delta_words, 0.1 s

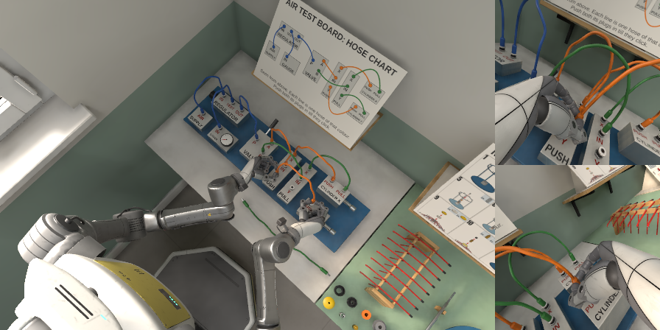R 135 1188 249, 9 50 86, 99 5 -14, 0, tips 18 43 122, 18 67 124, 7 48 68, -11 47 60. L 18 1222 365, 85 52 -9, -8 -3 -100, 0, tips 18 -42 122, 19 -65 124, 7 -48 68, -12 -47 60. Base. Camera 2036, -7 95 31, 100 7 0

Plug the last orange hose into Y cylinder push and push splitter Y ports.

R down 1 tipaway 0t501506498i501495498m500499500r500500500 L down 1 tipright 1 open 1t501494498i501506498m500500500r500500500 B500500500
